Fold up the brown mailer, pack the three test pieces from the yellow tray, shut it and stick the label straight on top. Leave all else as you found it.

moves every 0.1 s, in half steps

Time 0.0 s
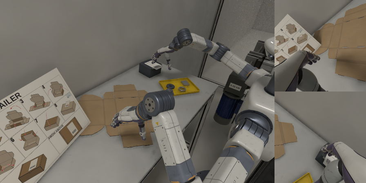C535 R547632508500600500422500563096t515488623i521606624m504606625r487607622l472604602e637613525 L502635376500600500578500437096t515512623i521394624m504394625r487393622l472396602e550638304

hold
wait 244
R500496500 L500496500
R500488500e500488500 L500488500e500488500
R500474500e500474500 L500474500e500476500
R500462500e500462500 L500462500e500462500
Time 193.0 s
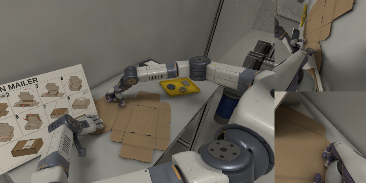C535 R482669453510599494414512550029t516517607i516577607m506544574r490541566l478539559e579602444 L453666394470589535425501433096t515536606i521370607m504369608r487369605l469375583e465601287

hold
hold
Ri499505504
hold
hold
Ri499505503
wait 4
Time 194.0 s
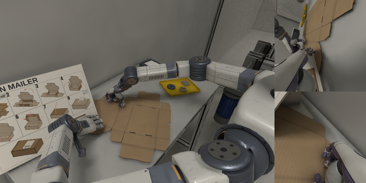C535 R482669453510599494414512550029t516517607i516577608m506544574r490541566l478539559e579602444 L453666394470589535425501433096t515536606i521370607m504369608r487369605l469375583e465601287

hold
hold
hold
hold
hold
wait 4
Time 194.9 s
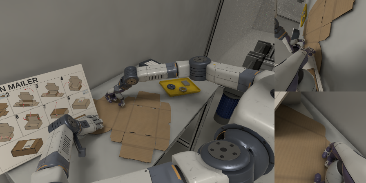C535 R482669453510599494414512550029t516517607i516577608m506544574r490541566l478539559e579602444 L453666394470589535425501433096t515536606i521370607m504369608r487369605l469375583e465601287

hold
hold
Ri499506502
hold
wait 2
Ri499505503
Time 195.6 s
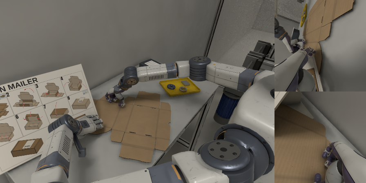C535 R482669453510599494414512550029t516517607i516578607m506544574r490541566l478539559e579602444 L453666394470589535425501433096t515536606i521370607m504369608r487369604l469375583e465601287

hold
hold
Ri499505504
hold
hold
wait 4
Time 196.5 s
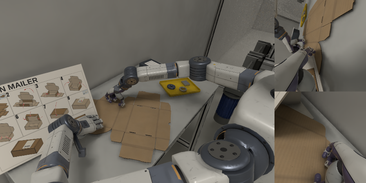C535 R482669453510599494414512550029t516517607i516577607m506544574r490541566l478539559e579602444 L453666394470589535425501433096t515536606i521370607m504369608r487369605l469375583e465601287

hold
hold
hold
Ri499505503
hold
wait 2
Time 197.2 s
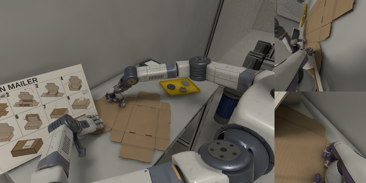C535 R482669453510599494414512550029t516517607i516577607m506544574r490541566l478539559e579602444 L453666394470589535425501433096t515536606i521370607m504369608r487369604l469375583e465601287

hold
hold
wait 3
Ri499504504
hold
hold
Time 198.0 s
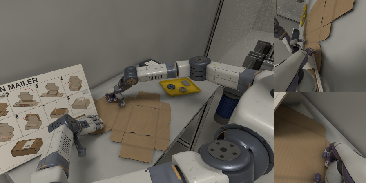C535 R482669453510599494414512550028t516517607i516577608m506544574r490541566l478539559e579602444 L453666394470589535425501433096t515536606i521370607m504369608r487369605l469375583e465601287

L494492505477508500500
Ri499505503 L489482508457516500500
L490486510463514501500
L496506505
L497518500e498498511
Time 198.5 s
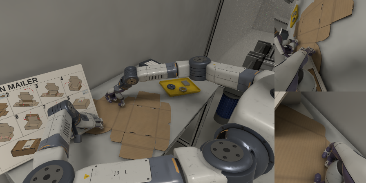C535 R482669453510599494414512550028t516517607i516577608m506544574r490541566l478539559e579602444 L452664394472594518420488441096t515536606i521370607m504369608r487369604l469375583e463599297

Ri499505503 L497520500
L497520502
L500522503
L500522503
L498526501
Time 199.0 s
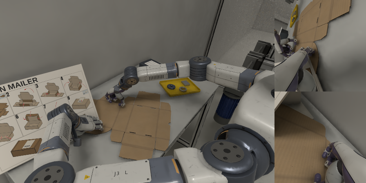C535 R482669453510599494415512551029t516517607i516578608m506544574r490541566l478539559e579602444 L452667394473594519420490440096t515536606i519368605m503369608r487369604l469375583e463599298

Li502502502
Ri499504502 L498522504m501501500
Li504504503
Li504504504
Ri499503502 Li504505504m501501501
